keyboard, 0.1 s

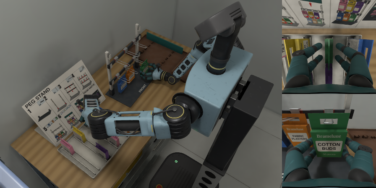R 27 1160 1155, -83 18 52, 53 0 85, 64, tips 18 -40 131, 19 41 131, -19 41 131, -19 -40 131. L -288 1141 746, -21 97 16, 59 0 81, 33, tips 19 24 131, 19 -24 131, -19 -25 131, -19 25 131. Base. Camera 2015, 0 77 63, 100 0 0

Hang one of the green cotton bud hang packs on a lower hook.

R> a9 f1 w6 x15 L> f4
